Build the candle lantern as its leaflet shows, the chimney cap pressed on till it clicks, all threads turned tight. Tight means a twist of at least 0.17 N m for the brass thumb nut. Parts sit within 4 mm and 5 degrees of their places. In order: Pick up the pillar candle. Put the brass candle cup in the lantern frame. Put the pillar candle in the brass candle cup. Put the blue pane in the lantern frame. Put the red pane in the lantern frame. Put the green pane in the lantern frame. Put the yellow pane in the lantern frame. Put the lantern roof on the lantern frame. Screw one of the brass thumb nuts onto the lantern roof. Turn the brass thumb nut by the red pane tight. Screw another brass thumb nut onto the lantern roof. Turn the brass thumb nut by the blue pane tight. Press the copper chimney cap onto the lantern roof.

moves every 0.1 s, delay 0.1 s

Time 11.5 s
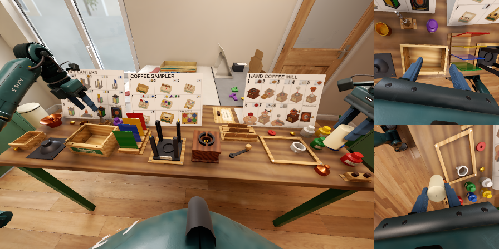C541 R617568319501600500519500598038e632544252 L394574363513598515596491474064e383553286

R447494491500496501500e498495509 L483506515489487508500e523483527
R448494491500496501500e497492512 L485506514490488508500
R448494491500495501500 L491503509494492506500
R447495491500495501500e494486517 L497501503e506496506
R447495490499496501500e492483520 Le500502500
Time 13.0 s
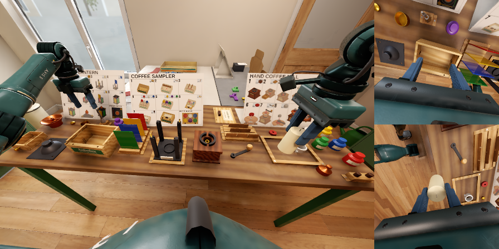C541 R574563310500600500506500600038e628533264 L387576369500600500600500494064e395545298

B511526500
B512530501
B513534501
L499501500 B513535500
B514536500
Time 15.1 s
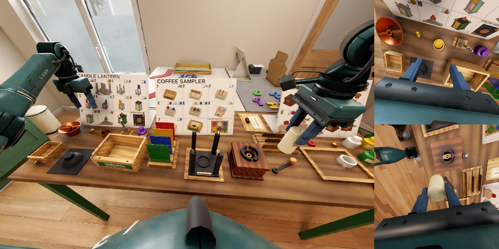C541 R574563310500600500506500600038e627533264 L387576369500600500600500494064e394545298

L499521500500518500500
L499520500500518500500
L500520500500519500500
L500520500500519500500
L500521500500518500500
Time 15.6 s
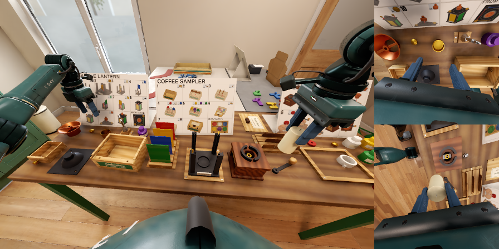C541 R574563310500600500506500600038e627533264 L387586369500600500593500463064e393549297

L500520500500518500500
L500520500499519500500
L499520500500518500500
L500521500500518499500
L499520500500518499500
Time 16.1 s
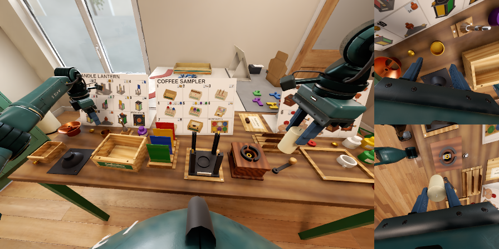C541 R574563310500600500506500600038e627533264 L387597370500600500575500434064e393553295

L500520500500519500500
L500520500500518500500
L500523500500515500500
L500526499500512500500
L500518500500507500500
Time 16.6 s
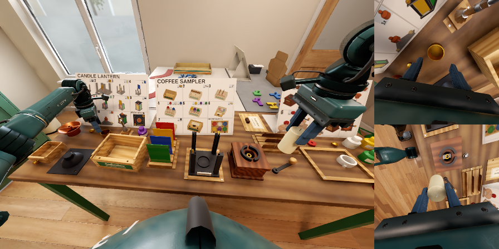C541 R574563310500600500506500600038e627533264 L387608370500600500550500413064e393557295

hold
hold
hold
L503506505
L506514509
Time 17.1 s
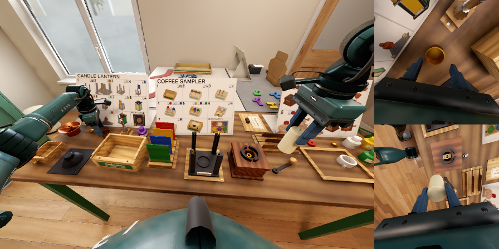C541 R574563310500600500506500600038e627533264 L387613370500600500545500410064e393559295

L506519508
L502518503
L500511500
L500504500
hold
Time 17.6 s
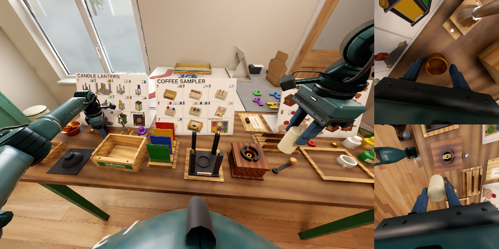C541 R574563310500600500506500600038e627533264 L389621372500600500545500411064e398561298

L500500500500500500460
L499500500500500500460
L499500500500500500460
L500500500500500500460
L501500500500500500490
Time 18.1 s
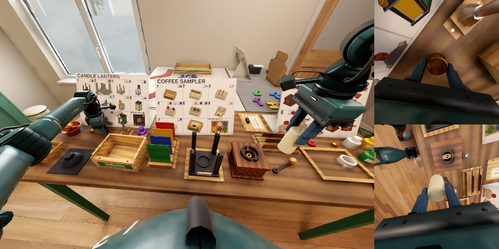C541 R574563310500600500506500600038e627533264 L389621372500600500545500411047e399561298

L500500500500500500490
L500500500500500500490
hold
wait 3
L500480500
L500459500
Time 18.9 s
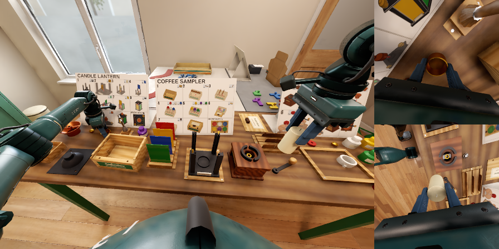C541 R574563310500600500506500600038e627533264 L389621372500600500545500411046e399561298

L500448500
L501450500
L502452500
L504455498500501500500
L510460496
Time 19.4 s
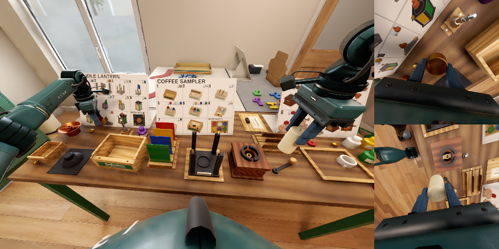C541 R574563310500600500506500600038e627533264 L389597372500600500545500410046e395551298

L516466494500502500500
L524474492499503500500
L530480490499504500500
L538487488500504500500
L544493485500505499500e493496494
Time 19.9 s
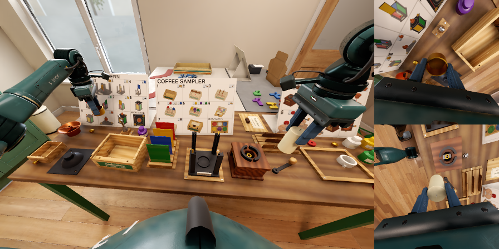C541 R574563310500600500506500600038e627533264 L399580369499600500540500408046e393547297

L548498483500505499500e493490495
L550500482500506499500e497490499
L551501482499506499500e502495502
L551500482499506499500e506495506
L551500482500506499500e508492508
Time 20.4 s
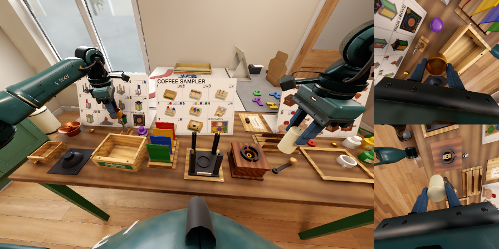C541 R574563310500600500506500600038e627533264 L424578360500600501531501405046e391544296

L551500482500506499500e511493510
L552500482500506499500e515498512
L551500482500506500500e518499514
L551500482500506500500e519493514
L551500482499506500500e523493516
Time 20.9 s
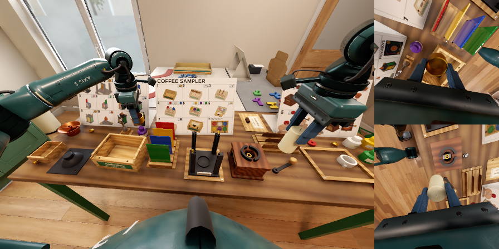C541 R574562310500600500506500600038e627533264 L452578350500600501520501402046e398541301

L551499482500506499500e527496516
L550500482500506499500e530499516
L550500483500506500500e532498515
L551500482500506500500
L551499482500506500500
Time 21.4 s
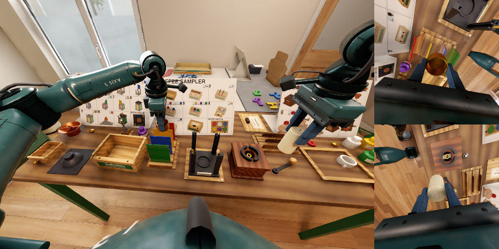C541 R574563310500600500506500600038e627533264 L479578341500600500509500400046e413539309

L551499482500506499500
L549501483500505499500
L546504484500505500500
L540509486500505500500
L533515488500504499500
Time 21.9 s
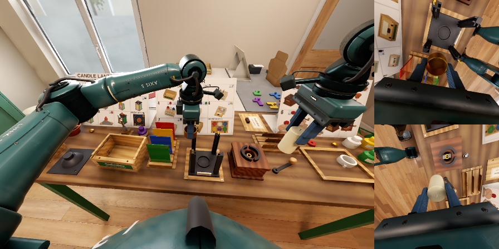C541 R574562310500600500506500600038e627533264 L505579332500600500499500400046e434539315

L524523491500503499500
L517530494
L509536497500501500500
L504541499
L501544499
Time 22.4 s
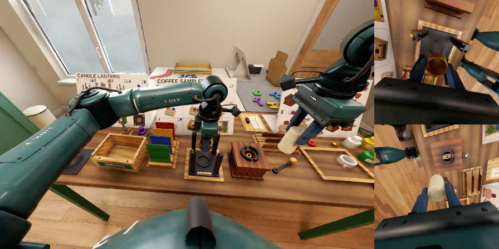C541 R574562310500600500506500600038e627533264 L517592328500600500494500400046e443545316

L500541499
L500526499
hold
hold
hold
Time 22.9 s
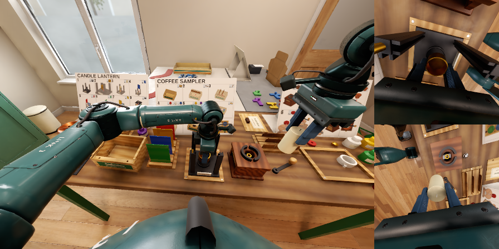C541 R574562310500600500506500600038e627533264 L518608327500600500494500400046e444553315

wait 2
L500504502
L501508504
L501513503
L501515501
L500516500
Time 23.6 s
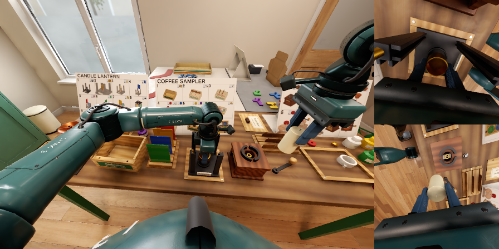C541 R574563310500600500506500600038e627533264 L518611329500600500494500400046e444554314

L500514500
L500509499
hold
hold
L500501500500500500514
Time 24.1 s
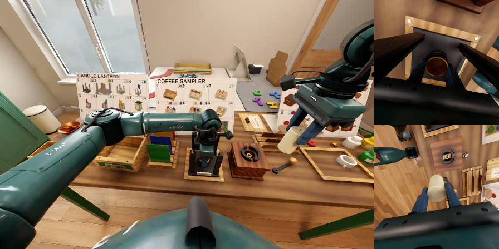C541 R574562310500600500506500600038e627533264 L518617329500600500494500400046e445557314

hold
hold
hold
L500489500
L500470500
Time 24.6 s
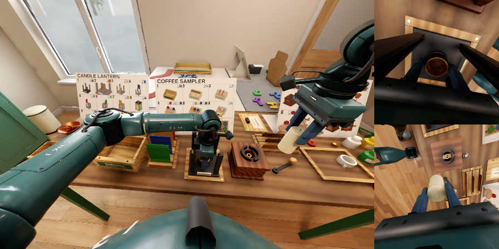C541 R574563310500600500506500600038e627533264 L518617328500600500494500400060e445557314

L500455501
L500452501
L499453500
L497456500500500499500
L493459501500499497500
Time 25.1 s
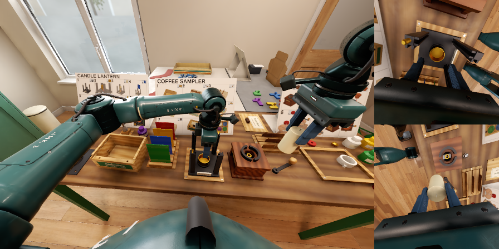C541 R574563310500600500506500600038e627533264 L518596328500600500494500400060e444547316

L489464501501497495500
L484471501501496493500
L479475502501496490500
R489502503 L473480503502495488500
R470505509e487493523 L468485503502494486500
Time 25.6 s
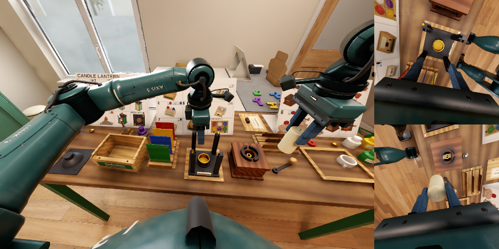C541 R574563310500600500506500600038e627533264 L511578329511599503499503400060e432540315

R456507514e479489534 L466490503502493485500
R452507515e474490537 L464491503502493484500
R452508515e472493536 L464491503502493484500
R452508515 L463491503503493484500
R453508515 L462490504503493484500
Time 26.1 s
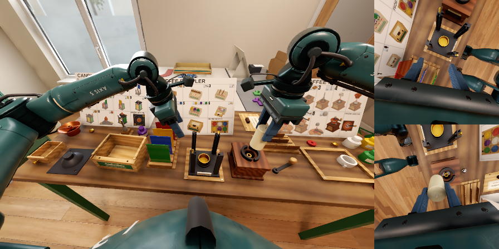C541 R553566317500600500506500600038e616529281 L493572331538592510513506401060e404545305

R453508514 L462490504502493484500
R453509514 L463490504502493484500
R455511514 L462490504503492484500
R461514512 L462490504503492484500
R469519510 L462489503503493484500
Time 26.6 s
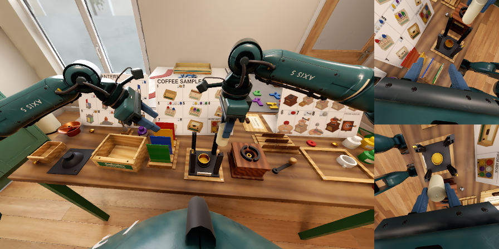C541 R528571324501600500506500600038e597529297 L472566333561576522528506404060e380549281

R478527507 L461489504503493483500
R487533504 L461489504502493483500
R494537502 L469492504502494487500
R499540501 L485496502
R501532500
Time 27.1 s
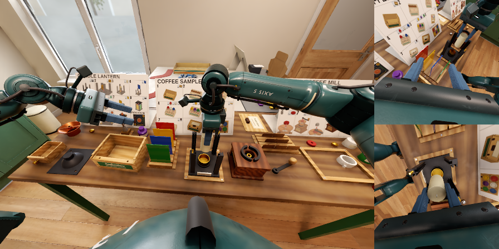C541 R517586327500600500506500600038e588536302 L453561334576555534540501409060e368544255

R501516500
hold
hold
L500500500
R500501500
R501506501
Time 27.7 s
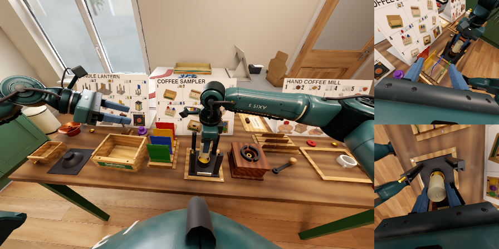C541 R517595327500600500506500600038e588541302 L452561334577554534541500409060e368543254

R501511501
R501515501
R500517500
R500517500
R500516500
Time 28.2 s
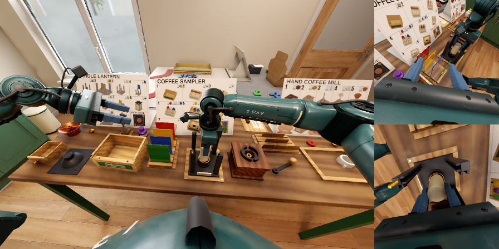C541 R517601328500600500506500600038e588544302 L452561334577554534541500409060e368543254

R500516500
R500512500
R500506500
hold
hold
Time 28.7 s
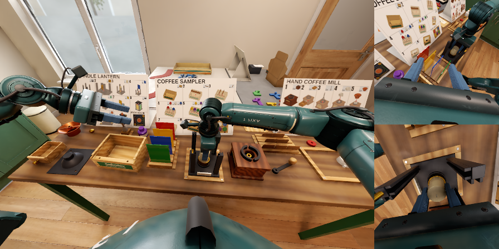C541 R517608328500600500506500600038e588547302 L452561334577554534541501409060e368543254

R500501500500500500516
hold
hold
hold
R500496500 L502502501500501500466
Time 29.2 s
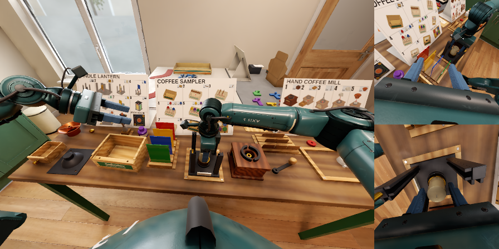C541 R517608328500600500506500600054e588547302 L452561334577554534541500409060e368543254

R501479500 L509511503500506500500
R502461500500501501500 L517520505499513501500
R504455500501501502500e509476498 L521525506498516501500
R507459500501502504500e513478494 L522526507499516501500
R512464499502503507500 L522526507499516501500
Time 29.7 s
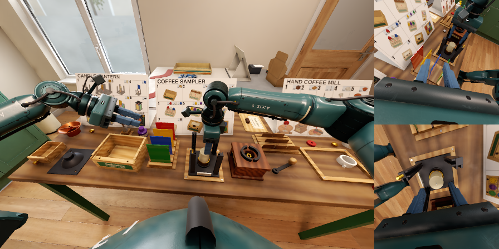C541 R519593328498600501507499600054e590541301 L459569337581555519523499403027e371550264

R516470499502504509500 L521526506499516501500
R521476499503505511500 L521525506499517501500
R525481499504506513500 L519523506499515501500
R529485498505507515500 L512515504499509500500
R531488498505508516500 L504505502500503500500
